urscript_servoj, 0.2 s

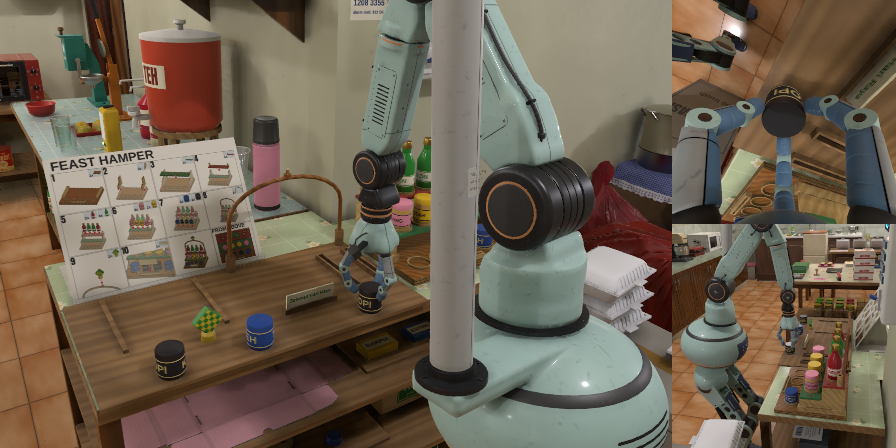R joints -4 24 139 -5 9 11, 299 25 61, 1 0 -100, 100 -3 1, 48, tips 0 -32 147, 28 16 147, -27 16 147. Torso joints 282. Base. Camera -491 666 634, 75 -52 -40, -56 -83 3
servoj([-0.0773, 0.4200, 2.4256, -0.0812, 0.1598, 0.1852])
rq_move(169)
set_thumb([0.000, -0.032, 0.147])
set_index([0.028, 0.016, 0.147])
set_middle([-0.027, 0.016, 0.147])
set_torso([0.282])
set_base([0.000, 0.000, 0.0000])

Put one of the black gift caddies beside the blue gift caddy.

servoj([-0.0774, 0.4297, 2.4251, -0.0875, 0.1493, 0.1915])
rq_move(180)
set_thumb([0.000, -0.031, 0.146])
set_index([0.025, 0.015, 0.147])
set_middle([-0.025, 0.015, 0.147])
set_base([0.000, 0.000, -0.0001])
